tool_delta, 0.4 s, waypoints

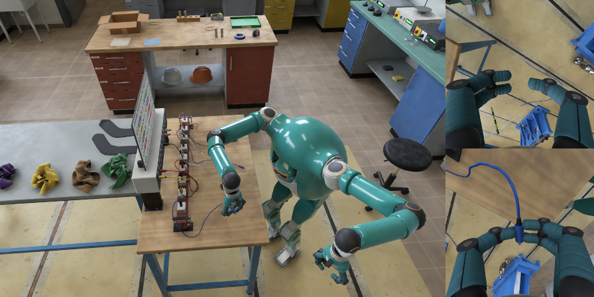R 39 1124 723, 5 100 3, 77 -6 63, 7, tips 0 -13 128, 12 11 129, -12 11 129. L 367 1031 409, 0 100 0, 54 0 -84, 24, tips 0 21 129, 12 -20 130, -12 -20 130. Base. Camera 1300, -1 70 71, 100 1 0

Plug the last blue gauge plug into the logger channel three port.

R548490469494495558493t500516489i500486492m500485492 L500500500500500500499t500500500i500499500m500500500 B500500500
